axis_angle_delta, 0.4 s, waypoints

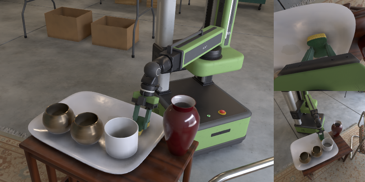R 371 -574 470, 22 -31 -93, 81 59 -1, 44. Camera 1305 -988 1253, -79 34 -51, 38 92 2

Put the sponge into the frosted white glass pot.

position: 0.8 0.5 0.0; rotation: 0.77 -0.54 0.32 0.5; gripper: 4.1
